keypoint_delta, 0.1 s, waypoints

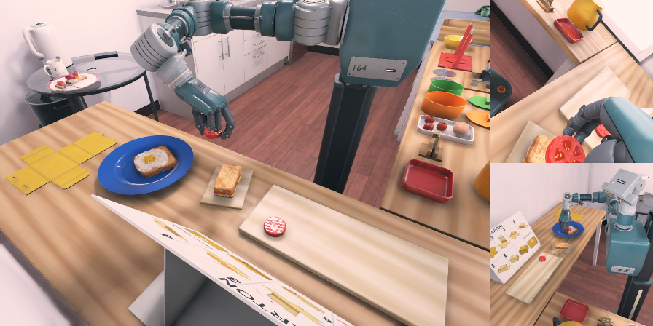R -83 348 540, 1 100 -1, 96 -2 -27, 41, tips 15 18 125, 24 74 125, 6 74 125, -9 41 65, -22 39 58. Base. Camera 498, -1 64 77, 100 2 0

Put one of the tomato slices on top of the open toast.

R428503527509501510491501490t500501499i500499500m500499500r500500500l500500500 B500501500
